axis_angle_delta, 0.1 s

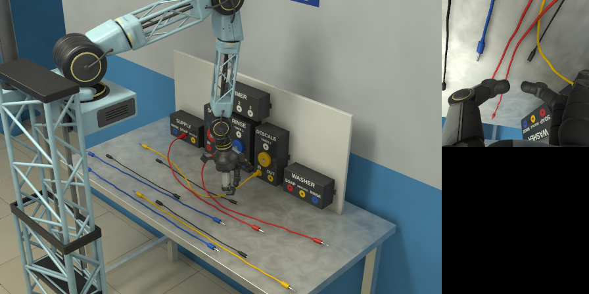R 549 -180 103, 15 -15 -98, 88 46 6, 19, tips 0 -22 158, 30 122 159, 0 20 160, -30 125 157. Camera -898 -1564 1382, 62 62 -48, 71 -71 0

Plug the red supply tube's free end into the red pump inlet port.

position: -1.4 -6.3 0.0; rotation: 0.13 0.04 -0.99 12.6; thumb: 0.0 0.0 0.0; index: 0.0 0.4 -0.4; middle: 0.0 0.0 0.0; ring: 0.0 0.0 0.0
